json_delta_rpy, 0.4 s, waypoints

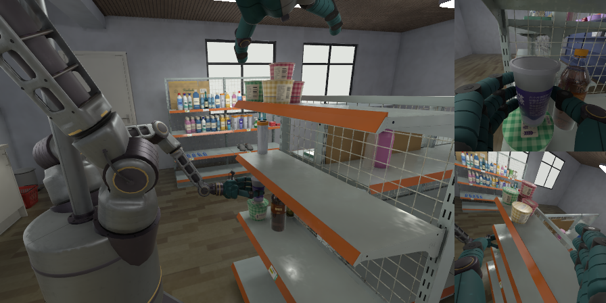R 290 -530 961, 94 13 -31, 23 -91 33, 202, tips 0 -119 232, 37 116 235, 0 116 235, -37 116 235. L 855 -248 212, 63 -77 -11, -77 -63 1, 72, tips 0 59 232, 37 -43 235, 0 -41 235, -37 -39 235. Camera -308 -684 824, 84 47 -28, 48 -88 -3

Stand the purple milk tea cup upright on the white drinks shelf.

{"right": {"position": {"x": -0.5, "y": 0.0, "z": 0.1}, "rotation": {"roll": -0.1, "pitch": 0.0, "yaw": 0.0}}, "left": {"position": {"x": -150.9, "y": -52.7, "z": 2.1}, "rotation": {"roll": -0.5, "pitch": -0.2, "yaw": -8.0}, "grip": 0.28, "thumb": {"thumb_x": 0.0, "thumb_y": -10.4, "thumb_z": -1.6}, "index": {"index_x": 0.0, "index_y": 7.0, "index_z": -1.6}, "middle": {"middle_x": 0.0, "middle_y": 4.7, "middle_z": -0.9}, "ring": {"ring_x": 0.0, "ring_y": 3.5, "ring_z": -0.8}}}
